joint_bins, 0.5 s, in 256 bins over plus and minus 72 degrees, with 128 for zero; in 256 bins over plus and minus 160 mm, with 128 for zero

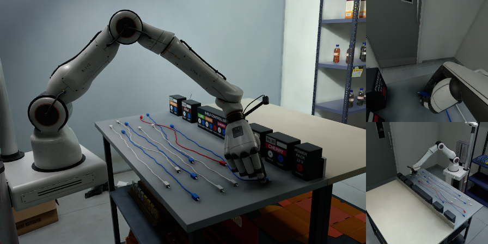R joints 28 40 92 -69 66 136, 563 -445 21, 28 -28 -92, -77 -63 -4, 4, tips 21 48 176, 22 85 178, 9 62 105, -14 57 94, -30 55 84. Torso joints 528. Base. Camera -206 -1062 492, 57 77 -28, 80 -61 -4

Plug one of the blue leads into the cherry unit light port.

128 128 128 128 128 128 0 128 134 127 128 122 127 128 128 126 128 128 126 128 129 127 128 128 128 128
